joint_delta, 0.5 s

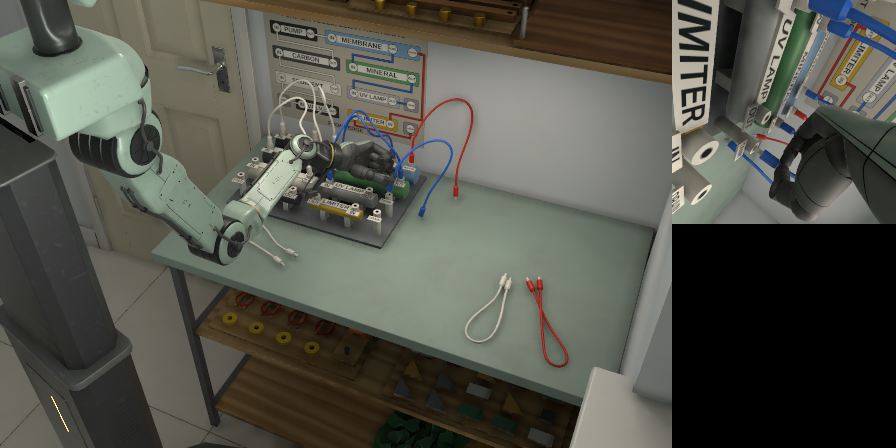R joints -13 21 76 -56 -52 -29, 769 -43 130, 32 -91 -27, 89 38 -23, 0, tips 25 45 130, 25 62 131, 8 54 75, -13 52 67. Torso joints 707. Base. Camera -414 -946 1249, 55 52 -65, 66 -75 -4

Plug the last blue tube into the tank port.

R506508483496510507500t499513492i503488493m500500500r500500500 B500500500
